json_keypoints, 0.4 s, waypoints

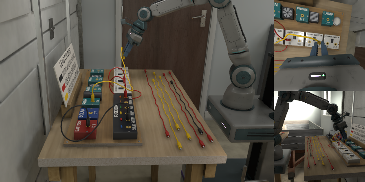R 619 -179 930, 43 -6 -90, 17 -97 15, 11. Base. Camera 672 1223 1266, -8 -93 -36, -100 7 3
{"arm": {"points": [566.9, -172.2, 1038.2, 616.3, -163.9, 928.0, 621.7, -194.2, 932.6]}, "base": [0.0, 0.0, 0.000]}

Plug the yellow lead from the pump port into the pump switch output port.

{"arm": {"points": [550.2, -183.5, 987.8, 616.6, -173.3, 888.0, 617.1, -193.3, 888.2]}}
